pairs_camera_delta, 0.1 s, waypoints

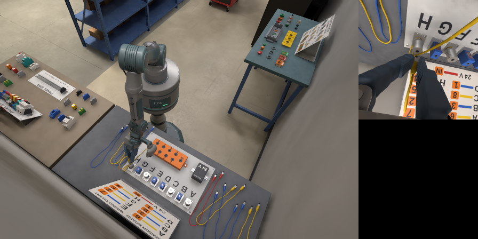R -282 237 1201, -26 85 46, 85 43 -30, 12. Base. Camera 1254, 5 -55 -84

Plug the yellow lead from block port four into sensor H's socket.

position x=+0 y=+0 z=+0 rotation rx=+0.0 ry=+0.0 rz=-0.3 grip=-12 | base forward=+0 left=-1 turn_left=+0.0
